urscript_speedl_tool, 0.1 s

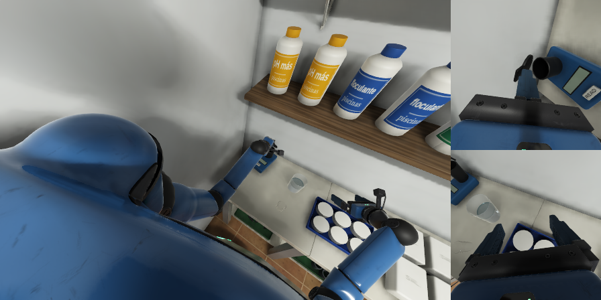R 548 677 243, 6 70 71, 100 -5 -4, 94. L 268 684 566, 51 61 60, -39 79 -47, 0. Camera 843, 0 79 61, 100 0 0

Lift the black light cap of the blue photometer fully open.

speedl(in_tool([0.000, 0.000, 0.000, 0.00, 0.00, 0.00]), a=5) # right
rq_move(0) # right
speedl(in_tool([0.020, -0.095, 0.080, 0.05, 0.00, 0.00]), a=5) # left
rq_move(254) # left
